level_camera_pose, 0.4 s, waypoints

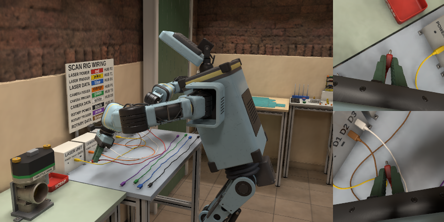R -114 541 1868, -18 91 38, 90 -1 43, 12. L -312 539 1345, -38 91 -19, -44 0 90, 12. Base. Camera 1454, 0 23 97, 100 -1 0
R471635717482591538590499543012 L422635586462591481456500590012 B500500500

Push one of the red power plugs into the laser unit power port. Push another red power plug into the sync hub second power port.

R444635694468591528565500576000 L405635594458591501502500600000
